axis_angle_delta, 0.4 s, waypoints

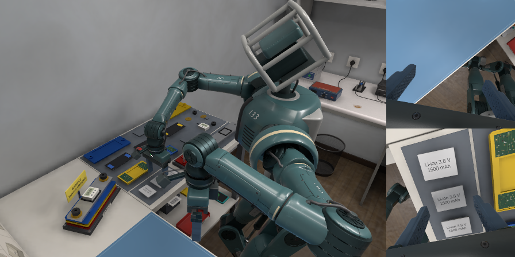R 457 -14 53, 0 0 -100, 82 -57 0, 73. L 274 370 259, 0 0 -100, 0 -100 0, 110. Base. Camera 254 886 849, 6 -84 -54, -100 -8 2

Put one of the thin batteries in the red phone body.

right position: -0.3 0.0 -3.2; rotation: 0.25 -0.58 0.77 0.6
left position: 0.0 0.0 0.0
base: 0.0 0.0 0.0
